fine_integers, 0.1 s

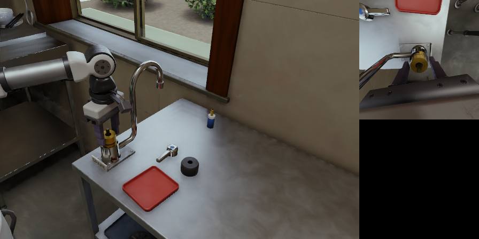R 607 255 93, -1 0 -100, -95 -32 1, 52. Base. Camera 306 -305 584, 60 56 -57, 71 -70 5
60690,25517,9335,25468,-18291,-86,5169,0,0,0

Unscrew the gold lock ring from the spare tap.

60689,25512,9336,20504,-23741,-106,5169,-1,-6,-2
